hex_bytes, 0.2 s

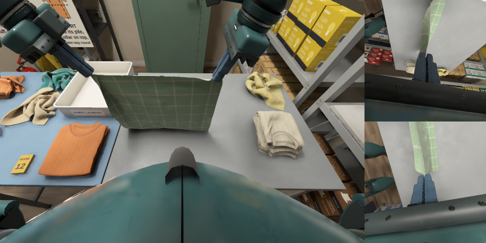R 89 221 312, -31 95 7, 1 -7 100, 2. L -232 209 315, 44 90 7, -1 -7 100, 2. Base. Head 0 53. Camera 1346, 0 79 61, 100 0 0

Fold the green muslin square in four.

7E073785885D802806FAA82672C8598597FD7EBFFF800800800800800
